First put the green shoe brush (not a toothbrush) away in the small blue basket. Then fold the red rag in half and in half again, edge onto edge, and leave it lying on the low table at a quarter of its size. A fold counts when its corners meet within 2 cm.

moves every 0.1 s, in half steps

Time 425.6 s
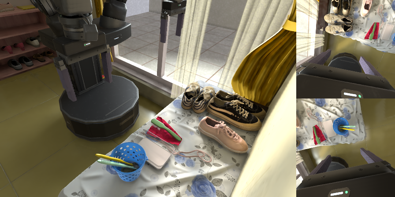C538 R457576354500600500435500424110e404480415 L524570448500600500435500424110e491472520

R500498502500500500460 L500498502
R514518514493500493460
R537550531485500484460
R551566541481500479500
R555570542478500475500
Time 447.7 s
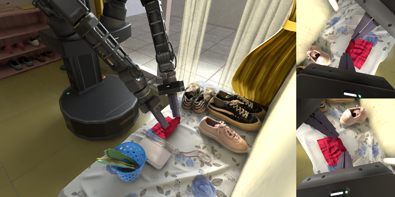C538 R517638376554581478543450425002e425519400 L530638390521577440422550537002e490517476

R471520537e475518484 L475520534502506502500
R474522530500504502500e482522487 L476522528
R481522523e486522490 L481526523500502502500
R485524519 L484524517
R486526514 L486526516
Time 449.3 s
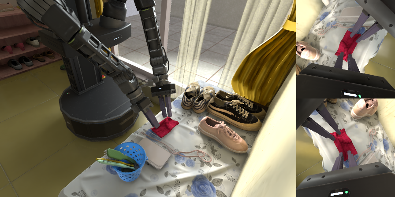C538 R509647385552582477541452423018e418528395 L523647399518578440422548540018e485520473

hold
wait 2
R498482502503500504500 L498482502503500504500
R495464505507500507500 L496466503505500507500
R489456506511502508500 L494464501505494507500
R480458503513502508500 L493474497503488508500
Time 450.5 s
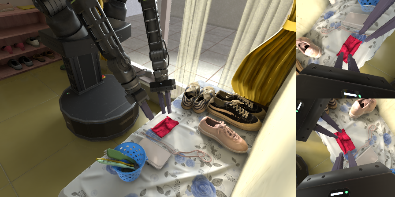C538 R501634385544589489541469414018e431501412 L521640397518581445413539530018e487513476

R457460499520508509500 L495494491499480508500
R437448500528512512500 L494494485498470510500
R423444498526514514500 L491494483496466511500
R417452497524514514500 L491494479496466511500
R413462497518514511500 L491494481496466513500
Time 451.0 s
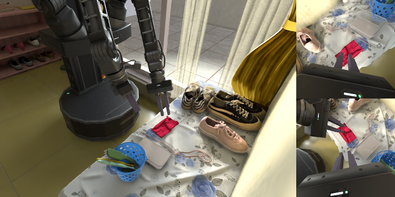C538 R485620384535594505533493406018e437489427 L519638393524582448405531505018e480514472

R404470495512514510500 L489494481496466513500
R398476494508514511500 L489494483496464511500
R394482492502514510500 L489496483496464511500
R391486491499514508500 L491494483496466513500
R396488492499514508500 L491494483496466513500
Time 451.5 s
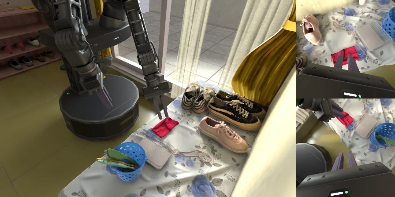C538 R457614382528596506520500402018e427481428 L517637387530583454406518471018e469517468

R433492496499510506500 L491496481496466513500
R476496500 L491494481496466511500
L489496483496466511500
L489496483494466513500
R500500502 L491494483494466513500
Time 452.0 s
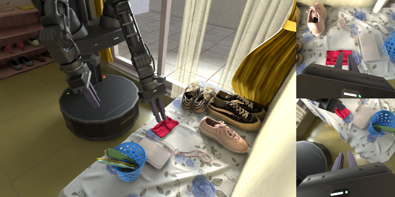C538 R449613381526596504516500401018e424479428 L514637382534585461419505441018e461523466

L492494485496466511500
L493496491499478506500
hold
L500498500498500500500
hold
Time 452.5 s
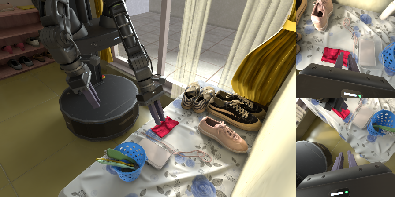C538 R449613381526596504516500401018e424479428 L513636380536587465430500428018e458527465

hold
hold
hold
L500496502
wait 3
L494520501500502500508
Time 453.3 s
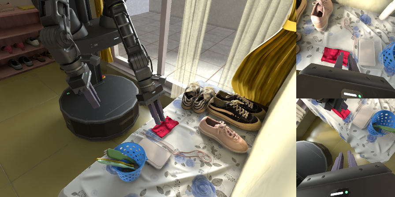C538 R449613381526596504516500401018e424479428 L513636379536587465430500429018e459527465

L488540500500504500500
L486546500
L488540500500502500500
L494530501
L498520502
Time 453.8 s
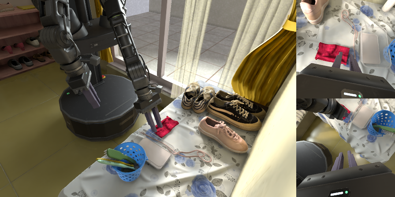C538 R449613381526596504516500401018e424479428 L510647379535587464428500430026e458536464

L498516502
L498512500
hold
L498502502
hold
hold
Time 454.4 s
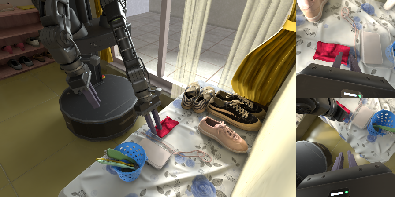C538 R449613381526596504516500401018e424479428 L510649379535587464428500430026e459538464

L500502502500502500497
hold
hold
hold
L498502502498500502497
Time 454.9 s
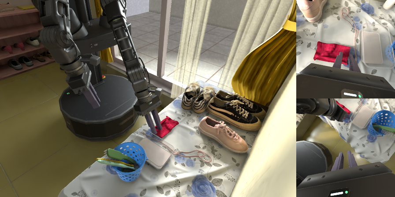C538 R449613381526596504516500401018e424479428 L510649379535587464428501431021e459538464

hold
L499502504500500500497
hold
L500502502500500500497
hold
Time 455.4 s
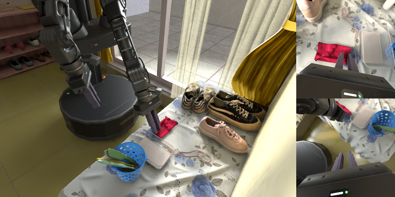C538 R449613381526596504516500401018e424479428 L510649379535586464428500431015e459538464

L498502502500498502497
hold
L501502504500500500497
hold
L498502502500500500497
